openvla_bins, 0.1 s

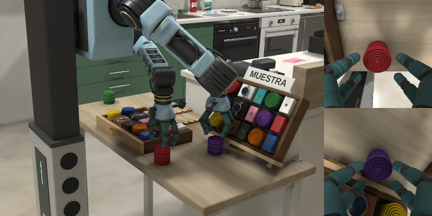R 194 82 1573, -1 95 32, -90 -15 42, 44, tips 19 -30 131, 19 30 131, -19 30 131, -19 -30 131. L 1 107 1493, -1 95 32, 55 27 -79, 54, tips 19 35 130, 19 -35 131, -19 -36 131, -19 35 131. Base. Camera 662, 1 -95 -32

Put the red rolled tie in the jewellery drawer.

128 128 128 128 128 128 100 128 128 128 128 128 128 128 128 128 128 128 128 128 134 131 128 128 128 125 128 128 128 128 128 128 128 128 128 128 128 128 128 128 128
